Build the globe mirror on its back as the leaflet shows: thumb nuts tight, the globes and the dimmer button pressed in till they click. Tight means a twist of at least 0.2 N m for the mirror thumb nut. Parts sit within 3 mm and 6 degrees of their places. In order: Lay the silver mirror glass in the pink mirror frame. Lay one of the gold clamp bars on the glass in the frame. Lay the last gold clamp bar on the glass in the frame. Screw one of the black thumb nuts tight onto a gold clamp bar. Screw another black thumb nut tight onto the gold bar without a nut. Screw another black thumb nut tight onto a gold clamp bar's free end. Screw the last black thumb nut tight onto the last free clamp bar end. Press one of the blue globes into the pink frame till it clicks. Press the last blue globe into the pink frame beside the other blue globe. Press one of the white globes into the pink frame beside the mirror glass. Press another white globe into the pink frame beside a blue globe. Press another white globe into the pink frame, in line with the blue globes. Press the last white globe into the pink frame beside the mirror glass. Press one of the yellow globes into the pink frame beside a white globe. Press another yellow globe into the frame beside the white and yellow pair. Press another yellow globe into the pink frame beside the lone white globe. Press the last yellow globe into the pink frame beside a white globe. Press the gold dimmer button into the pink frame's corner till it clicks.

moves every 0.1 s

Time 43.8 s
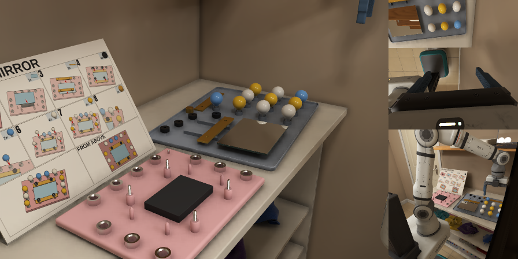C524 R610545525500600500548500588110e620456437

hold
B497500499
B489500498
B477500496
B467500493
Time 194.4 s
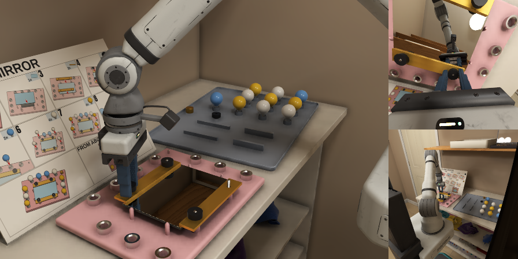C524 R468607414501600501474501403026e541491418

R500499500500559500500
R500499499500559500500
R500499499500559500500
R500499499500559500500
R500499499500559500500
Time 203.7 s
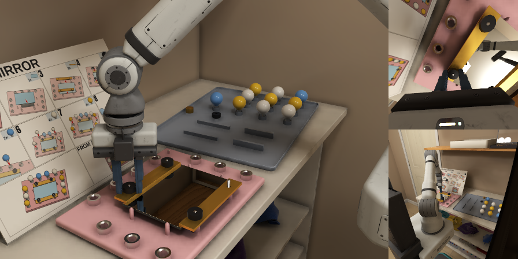C524 R468607414500600500600500496026e541491418

R499500501500559500500
R500500501500559500500
R500500501500559500500
R500500501500560500500
R500500500500556500515
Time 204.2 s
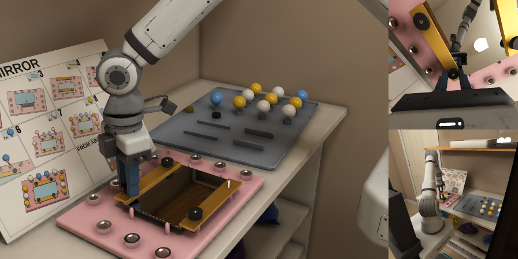C524 R468607414500600500547500412026e541491418

R500500500500536500508
R500500500500515500500
hold
hold
hold
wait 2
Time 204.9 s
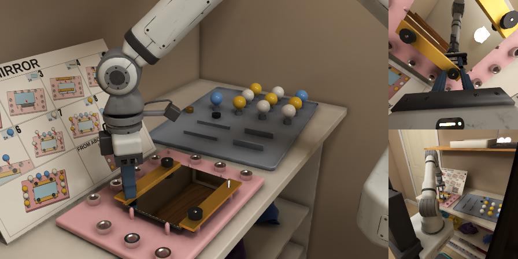C524 R468607414500600500527500404034e541491418

R501500500500478500500
R501500500500455500500
R500499500500444500500
R500499500500444500500
R500499500500443500500
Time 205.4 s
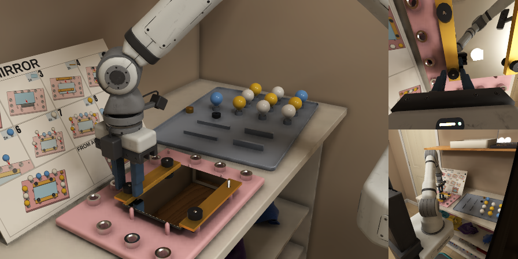C524 R468607414500600500587500451034e541491418

R500500500500443500500
R500500500500443500500
R500500500500444500500
R500500500500444500500
R500499500500443500500
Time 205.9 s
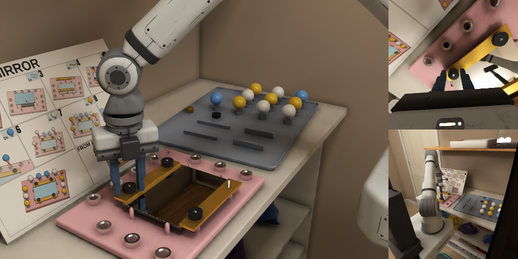C524 R468607414500600500588500547034e541491418

R500500500500443499500
R501500500500444499500
R501500500500444500500
R500499500500443500500
R500499500500443500500
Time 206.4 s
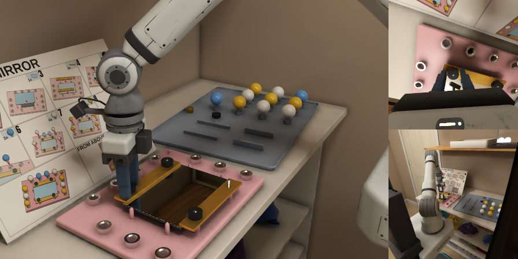C524 R468607414501600501509499600034e541491418

R500500500500443500500
R500500500500444500500
R500499500500444500500
R500500500500443500500
R500500500500443500500
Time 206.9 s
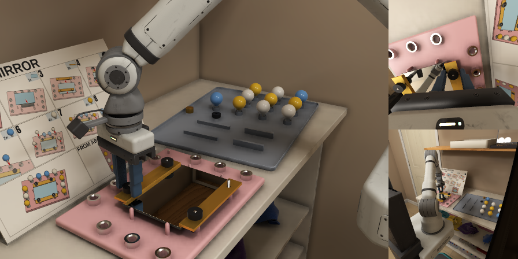C524 R468607414500600500428500569034e541491418

R501500500500443500500
R500499500500444500500
R500499500500444500500
R500499500500444500500
R500500500500443500500
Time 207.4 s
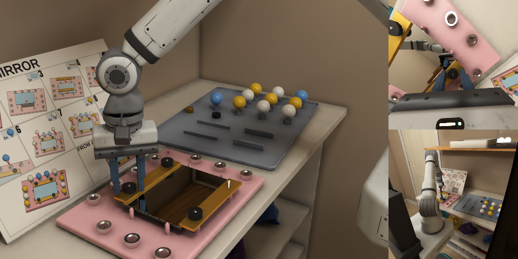C524 R468607414501600500405501468034e541491418

R500500500500447500500
R500500500500465500500
hold
hold
R500500500500500500466
hold
